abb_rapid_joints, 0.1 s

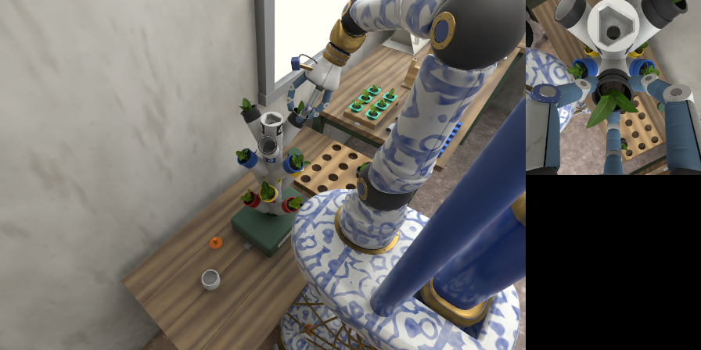R joints 38 -11 -1 127 30 73 9, 334 -72 485, 23 43 -88, 54 -80 -25, 40, tips 0 -28 146, 24 14 146, -24 14 146. Torso joints 575. Base. Camera -10 454 980, 44 -47 -77, -76 -65 -3
MoveAbsJ [38.0,-10.7,-1.4,126.5,29.5,72.6,8.8], vmax, fine, tool0;
g_MoveTo 40.2;
Set_thumb [0.0,-27.8,145.9];
Set_index [24.5,14.2,146.0];
Set_middle [-24.4,14.4,146.0];
Set_torso [575.4];
Set_base [0.0,0.0,0.0];

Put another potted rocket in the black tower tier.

MoveAbsJ [38.1,-10.3,-2.0,127.0,30.8,72.7,7.4], vmax, fine, tool0;
g_MoveTo 25.3;
Set_thumb [0.0,-20.7,143.5];
Set_index [14.6,9.8,142.9];
Set_middle [-14.2,7.7,142.0];
